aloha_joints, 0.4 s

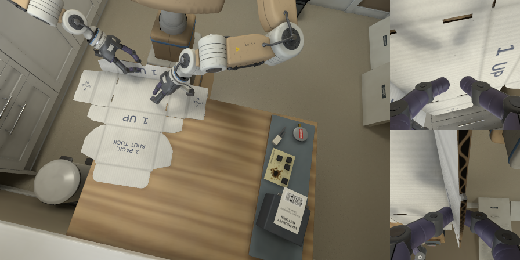R joints 66 42 -82 121 -50 -8 -24, 305 -61 877, 0 67 -74, -100 0 0, 0, tips 0 -9 145, 0 6 146. L joints 68 27 -72 101 -63 -14 -31, 409 33 886, 15 -57 -81, 98 1 18, 11, tips 0 14 146, 0 -14 147. Torso joints 492. Base. Camera 703 215 1547, -28 -2 -96, -21 98 5
[1.187, 0.464, -1.260, 1.760, -1.107, -0.250, -0.547, 0.09, 0.000, 0.014, 0.146, 0.000, -0.014, 0.147, 1.150, 0.740, -1.437, 2.108, -0.867, -0.132, -0.412, 0.00, 0.000, -0.009, 0.145, 0.000, 0.006, 0.146, 0.492, 0.000, 0.000, 0.000]

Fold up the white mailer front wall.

[1.187, 0.464, -1.260, 1.759, -1.108, -0.250, -0.546, 0.09, 0.000, 0.013, 0.146, 0.000, -0.014, 0.147, 1.150, 0.740, -1.437, 2.107, -0.867, -0.133, -0.411, 0.13, 0.000, -0.021, 0.146, 0.000, 0.020, 0.147, 0.492, 0.000, 0.000, 0.000]
